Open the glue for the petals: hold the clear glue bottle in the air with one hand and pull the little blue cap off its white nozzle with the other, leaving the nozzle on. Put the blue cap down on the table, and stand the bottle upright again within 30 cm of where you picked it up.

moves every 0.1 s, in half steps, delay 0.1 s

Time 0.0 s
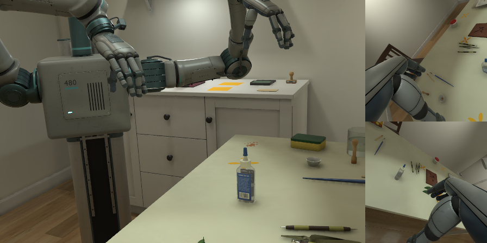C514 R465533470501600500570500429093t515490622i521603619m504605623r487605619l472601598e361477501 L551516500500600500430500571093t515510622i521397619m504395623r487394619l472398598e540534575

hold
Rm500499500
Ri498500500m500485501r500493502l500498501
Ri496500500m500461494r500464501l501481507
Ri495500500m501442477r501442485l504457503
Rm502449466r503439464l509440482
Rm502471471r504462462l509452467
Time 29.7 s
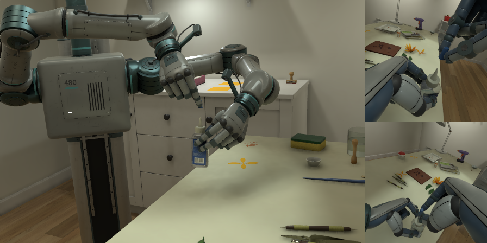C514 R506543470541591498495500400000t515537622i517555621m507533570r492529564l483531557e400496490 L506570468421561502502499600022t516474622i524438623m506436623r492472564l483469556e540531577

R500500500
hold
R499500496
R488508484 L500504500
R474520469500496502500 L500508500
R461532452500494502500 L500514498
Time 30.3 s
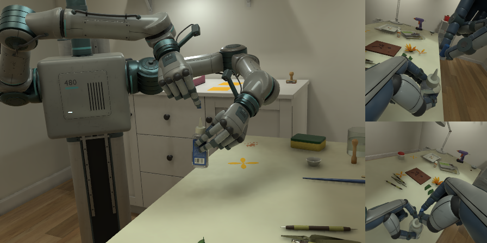C514 R503545467541591498496500400000t515537622i517555621m507533570r492529564l483531557e397497487 L506571468421561502502499600022t516474622i524438623m506436623r492472564l483469556e540531577

R452540440500492500500 L500516498501500498500
R452550442500492500500 L500518500
R456560447500492500500t503517492i502486495 L498518500500500498500
R464570455500492500500t504521491i503483494 L500520500
R470576464500492500500t503515494i502487496r499500498l501500500 L500520500500500498500
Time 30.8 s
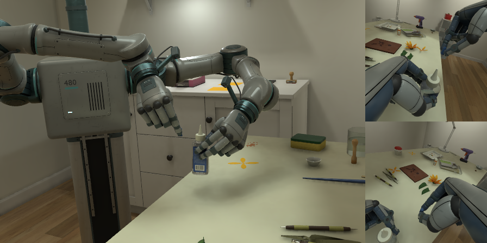C514 R492558453540591501503500400000t515538621i517556621m507533570r492529564l483531557e386502479 L506575468422562502502499600022t516474622i524438623m506436623r492472564l483469556e540531576

R479584474500492500500t501511496i502488495 L500518500
R485588483500492500500t502516494i503484493 L500518500500500498500
R492586494500492500500t503520492i504480491l500500501 L500518500t502468486
R498556499t503523489i504478489
Rt504526486i505474486r500500499
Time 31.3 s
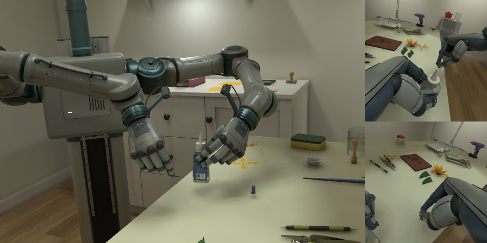C514 R488581448540591504510500401000t515542621i518550619m507533570r492529564l483531556e382514472 L506580468423563502502499600022t515474622i524438623m506436623r492472564l483469556e540532576

R500500500500500500500t505530483i506472483 L500500502
Ri506473484m500500499l501500500
Rt504520490i504482490m500499498r500499497l501500498
Rt504512495i503491496l501500497
Rt502502499i501500499m500499498r500499497
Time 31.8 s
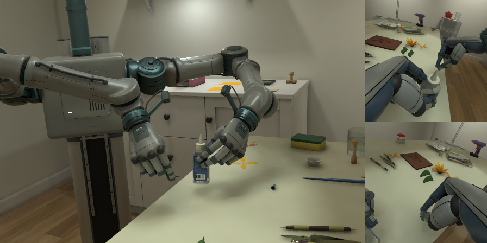C514 R488581448540591504510500401000t513543621i518550619m507532570r492528563l483531555e382514472 L506580468423563502502499600022t515474622i524438623m506436623r492472564l483469556e540532576

Rt501501499i500500499m501500500r500501500l501500502
Rm500500504r499502503l501500506 L500500500
Rm500501506r499502505l500500507 L500504500
Rt500499501i497515503m499504517r499503515l499502515 L500508500
Ri497516503 L500508500
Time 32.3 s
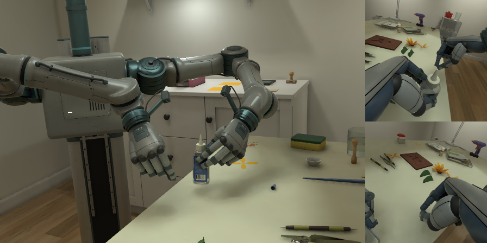C514 R488581448540591504510500401000t514542621i519553619m507533573r492529567l483531559e382514472 L506581468423563502502499600022t515474622i524438623m506436623r492472564l483469556e540532576

Ri497514503 L500508500
Rt500502500 L500510500
L500510500
Ri499498500 L501508498
Rt499498500i500497500 L502508500
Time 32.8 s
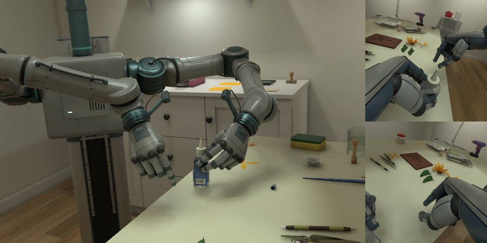C514 R488581448540591504510500401000t515540622i516569623m506536585r491532579l482532570e382514472 L506583468423563502502499600022t515474622i524438623m506436623r492472564l483469556e540533575

Ri500496499 L500508500500500498500
Ri501496499 L500508500
Rt499499499 L500510500
Ri499502500 L500510500
L500500500
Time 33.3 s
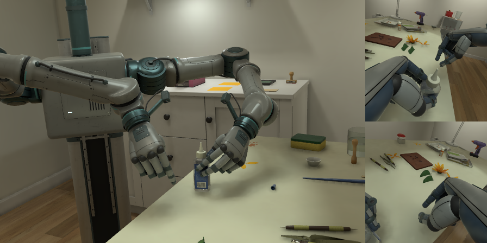C514 R488581448540591504510500401000t514537622i516564622m506536587r491532579l482532570e382514472 L506586468423564502502499600022t515474622i524438623m506436623r492472564l483469556e540533574

Rt500498500i499503501
hold
Rt501498500i500500501
Ri500496499
Ri501495499 Lt504468486m500514494
Rt501499501
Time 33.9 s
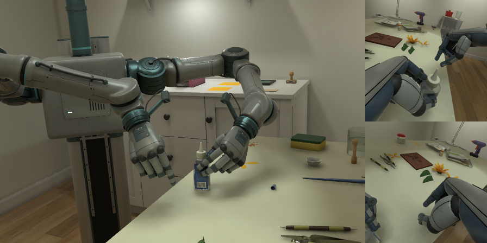C514 R488581448540591504510500401001t514535622i515566623m506536587r491532579l482532570e382514472 L506586468423564502502499600022t515474622i524438623m506436623r492472564l483469556e540533575

Ri500502500
Rt500499500i499503501
Ri499503501
Rt500489500i499507501 Lt502476491i498511497m499511496
R498494500t500487500i500508500 Lt501491498i499504499m499504499r500500499
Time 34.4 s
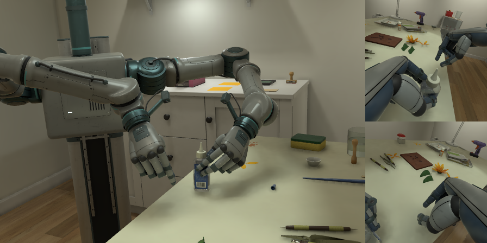C514 R488581448540591504510500401002t515534622i515566623m506536587r491532579l482532570e382514472 L506586468423564502502499600022t516474622i524438623m507436623r492472564l483469556e540533575

R494484501i500507500 Lt500501500i500499500m500499500r500500499l500500499
R493474504 Lt500503500i500497500m500497500r499500500l500500499
R489466505 Lt500504499i500495500m501495499r499500500l500500501
R487456505 Lt500514499i501483500m500485499r500499505l500500502
R485448506 Lt499515500i500480500m499481500r500499505l500500506
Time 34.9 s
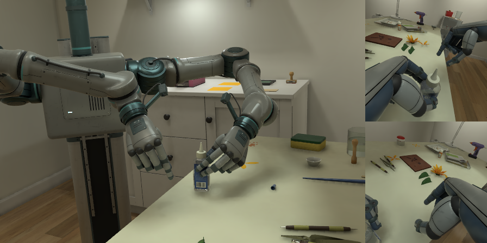C514 R487576449540591504510500401019t515521622i515574623m506536587r491532579l482532570e379511473 L506586468423564502502499600029t516477622i524435623m507433623r491472564l483469556e540533575

R483446506 L508492500t499510500m499486500r500497507l500500507
R483444506 L518484500m499494500r500498509l500500510
R485452508 L532472498l500499508
R487462505 L543462500
R493472504 L549446498r500500502
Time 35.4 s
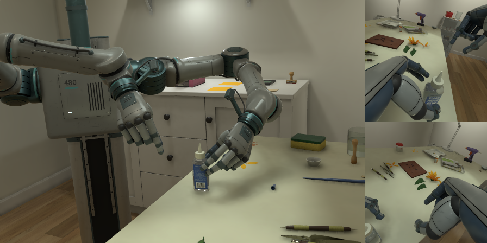C514 R482562450540591504510500401019t515521622i515574623m506536587r491532579l482532570e373504475 L510582467423564502502499600061t515491622i524415623m507415623r492469576l482469567e540533575

R494482501 L549432498l500499502
L539434499t500499500
R498498500 L527440500l500500502
L516454500
L510470500
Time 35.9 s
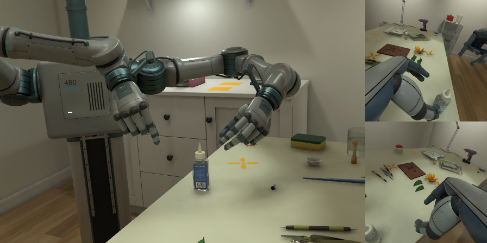C514 R481557451540591504510500401019t515521622i515574623m506536587r491532579l482532570e371502476 L521566467423564502502499600060t515490622i524415623m506415623r492469578l482468570e540533575

L504486499
L500496500
hold
L500500500
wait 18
Lt500503501i499497500m500504499
Lt500509501i496491499m499515497
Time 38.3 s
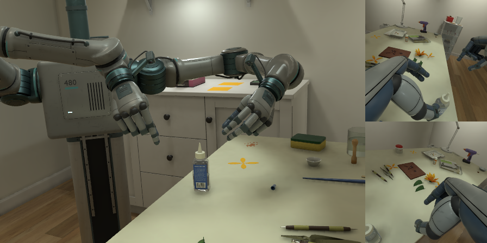C514 R481557451540591504510500401019t515521622i515574623m506536587r491532579l482532570e371502476 L522562467423564502502499600060t515490622i524415623m506415623r492469578l482468570e540533575

Lt500515501i494486497m498533484
Lt500516499i494486496m499539474
Lt500512499i495490497m501531470
hold
Lm501506490
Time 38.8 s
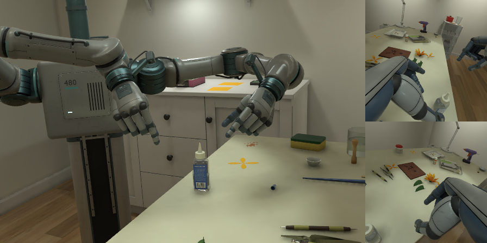C514 R481557451540591504510500401019t515521622i515574623m506536587r491532579l482532570e371502476 L522562467423564502502499600065t515508622i517398619m505457598r492469578l482468570e540533575

Lm501502496
hold
Lt501496500i500503501
L504502499498506499500t501488500i500511503
L510504498495514495500t500488500
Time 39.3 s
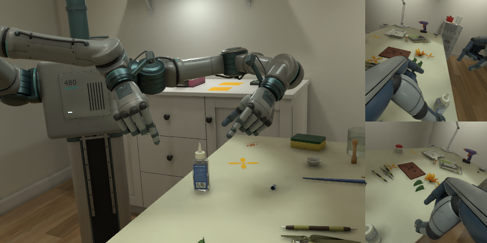C514 R481557451540591504510500401019t515521622i515574623m506536587r491532579l482532570e371502476 L522562467423564502502499600062t515508622i516398619m507463587r492469578l482468570e540533575

L517506496490522492500t500490499i500509502
L524506496485528491500t500491493i499508497
L526506496485532489500t500489486i500514485
L524508496485532489500t501490487i501512484
L522508497485532489500t501488489i502509487
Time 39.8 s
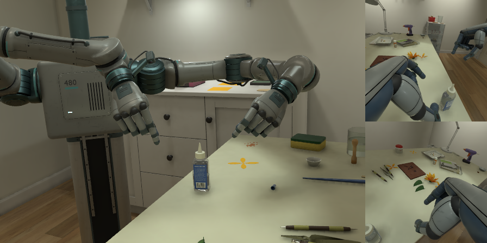C514 R481557451540591504510500401019t515521622i515574623m506536587r491532579l482532570e371502476 L528564467431571512526509596033t516488613i515418614m507463587r492469578l482468570e542537567

L524508496485534489500t501489494i501509495
L524508496485534489500t501488496i501510499
L524508496485532489500t500497499i500502499m500500499
L524510496485532489500t500495498i501506497m500501497r500500497l500500499
L522512497485532489500t500498500i500504500m499500500r500500499l500500501
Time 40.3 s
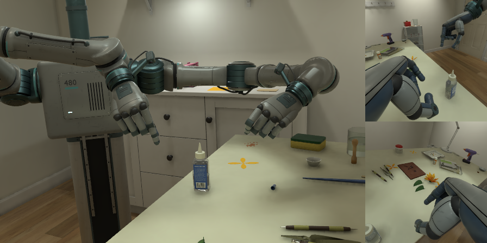C514 R481557451540591504510500401019t515521622i515574623m506536587r491532579l482532570e371502476 L535567466444580521558519580013t517475604i517429604m507464586r492469578l482468570e542543551

L522512497485532489500i500504501
L522514499485534489500t501498500m500500501r500500501
L520514497485534489500t501496498i501505498m500501499r500500498l501500499
L518516498483534490500t501500500i500501500m500500501r499500500l500499500
L516516498485532489500t500498499i501504498m500500499r500500499
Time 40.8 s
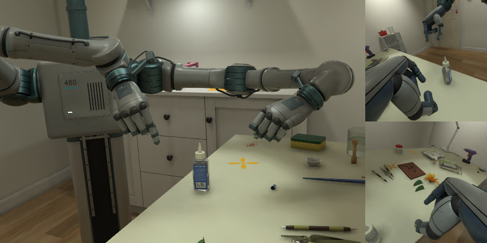C514 R481557451540591504510500401019t515521622i515574623m506536587r491532579l482532570e371502476 L541570465458588524579522558005t518470603i518435604m506464586r492469578l482468570e540543540

L516518498484532487500t500501501i500498501m500499501r500500501
L514520499484532487500
L514522499485534489500
L512522499485534489500
L510522500483532490500
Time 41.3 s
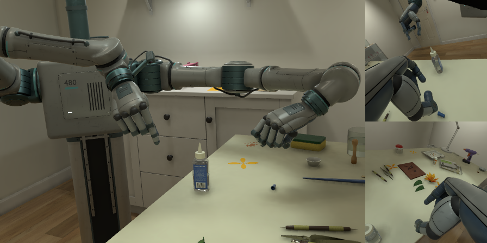C514 R481557451540591504510500401019t515521622i515574623m506536587r491532579l482532570e371502476 L546576465474594521594519528007t518471604i518434605m506464587r491469578l482467570e537540530

L508526500483532490500
L506526500485532489500
L504526501485534489500
L502526501485532489500
L502526501485532489500
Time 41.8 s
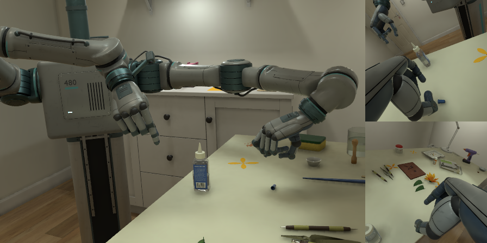C514 R481557451540591504510500401019t515521622i515574623m506536587r491532579l482532570e371502476 L548583465490599511599511493007t518471604i518434605m506464587r491469578l482467570e535538527

L500526502485532489500
L499524502485530489500
L499520502487524491500
L500520502493514496500
L500520500498506499500
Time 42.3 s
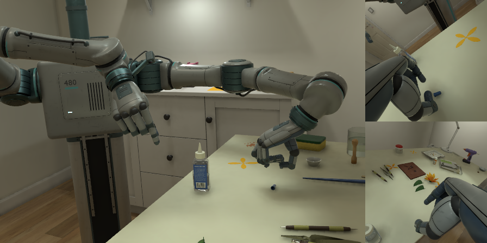C514 R481557451540591504510500401019t515521622i515574623m506536587r491532579l482532570e371502476 L549589465499600501595501469007t518471604i518434605m506464587r491469578l482467570e536539530

L500516500498502499500
hold
L500500500500500500500
hold
hold
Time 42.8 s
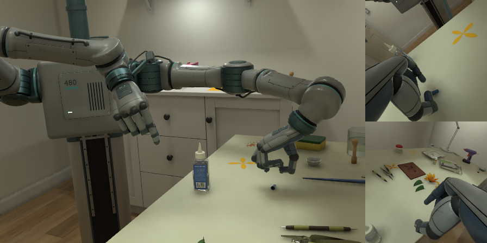C514 R481557451540591504510500401019t515521622i515574623m506536587r491532579l482532570e371502476 L549591465500600500595500468007t518471604i518434605m506464587r491469578l482467570e537540530

hold
hold
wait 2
L498510499
L497520497
L495528497
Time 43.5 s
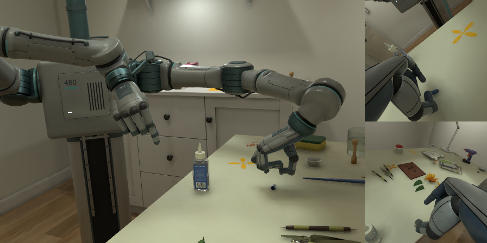C514 R481557451540591504510500401019t515521622i515574623m506536587r491532579l482532570e371502476 L548593465500600500595500468007t518471604i518434605m506464587r491469578l482467570e537540530

L498530499e498518500
L498526499e498520499
L500518500
R500500500 L500510500
hold
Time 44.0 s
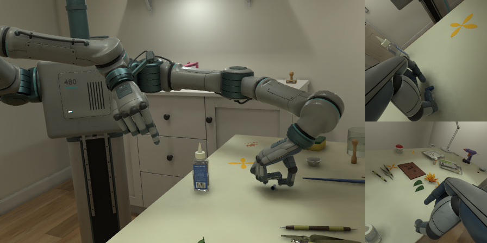C514 R481557451540591504510500401019t515521622i515574623m506536587r491532579l482532570e371502476 L548599465500600500595500468007t518471604i518434605m506464587r491469578l482467570e536544529

hold
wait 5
L500504500
L500508500
L500510500
L500510500
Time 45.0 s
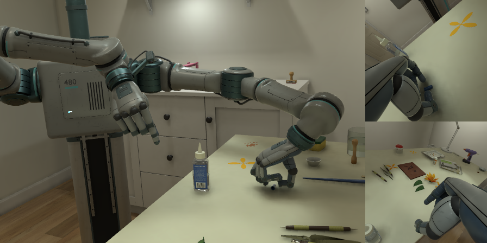C514 R481557451540591504510500401019t515521622i515574623m506536587r491532579l482532570e371502476 L548600464500600500595500468007t518471604i518434605m506464587r491469578l482467570e536545529

L500510500
L500510500
L500512500
L502500500i499499501
L502498500
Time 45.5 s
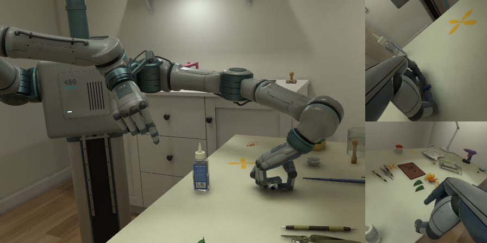C514 R481557451540591504510500401019t515521622i515574623m506536587r491532579l482532570e371502476 L548602465499600500595501468007t518471604i518435604m506464587r491469578l482467570e536545529

hold
hold
hold
hold
Lt500495500i501504500
hold
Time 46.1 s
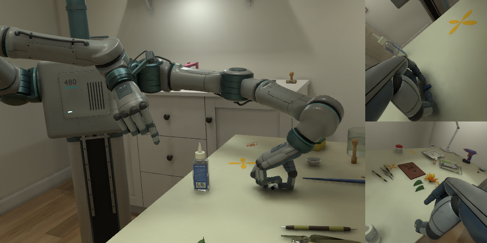C514 R481557451540591504510500401019t515521622i515574623m506536587r491532579l482532570e371502476 L548602464500600500595500468007t518471604i518434605m506464587r491469578l482467570e536545529

Li501505499
Li500505499
Li500505499
Lt500498500i501505499
Lt500497500i501505499
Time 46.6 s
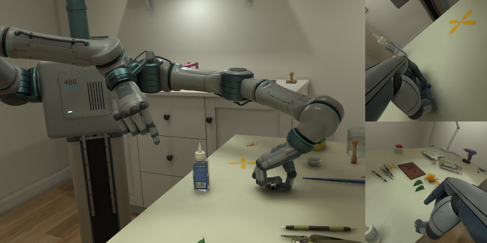C514 R481557451540591504510500401019t515521622i515574623m506536587r491532579l482532570e371502476 L548602464500600500595500468000t518466604i519441604m506464587r491469578l482467570e536545529

Lt500496500i501505499
Lt500500499i500501499r500500499
L500502500t500498498i500502498m500501497r500501497l501501498
Lt500497497i500503497m500502496r500501496l501501496
L500502500t500496498m500502496r500501496l502501496
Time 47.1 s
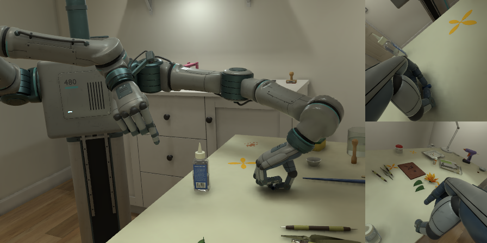C514 R481557451540591504510500401019t515521622i515574623m506536587r491532579l482532570e371502476 L548602464500600500595500468000t518464604i519444603m506464586r491469578l482468570e536545529

L500502500i501504498m500502496r500501496l502501496
Lm500502496r500501496l501500496
L500504500m500501496r500501496l501501496
Lm500501496r500501496l501500496
L500502500m501501496r500501496
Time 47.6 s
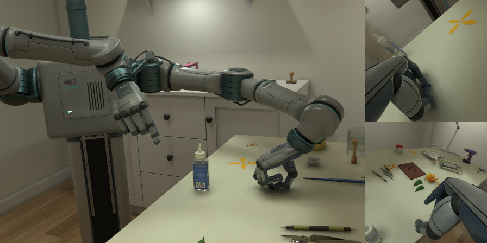C514 R481557451540591504510500401019t515521622i515574623m506536587r491532579l482532570e371502476 L548602464500600500595500468000t518462603i520444603m506467580r492471572l483469563e536545529

Lm501501496r500501496l500500498
hold
Lm500500497r500500497
hold
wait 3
L500498500
